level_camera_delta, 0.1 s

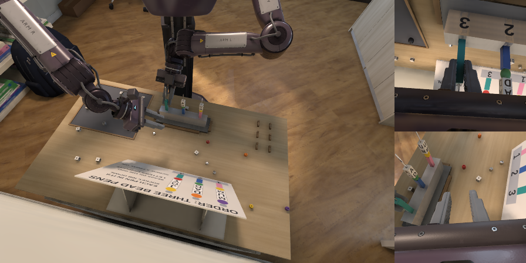R -100 558 361, 76 64 9, 12 0 -99, 28. L -92 616 499, -20 75 -63, 97 8 -22, 11. Base. Camera 786, 5 86 50, 100 -5 0

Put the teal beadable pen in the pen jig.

R500500500 L498502503494500496490 B500500500
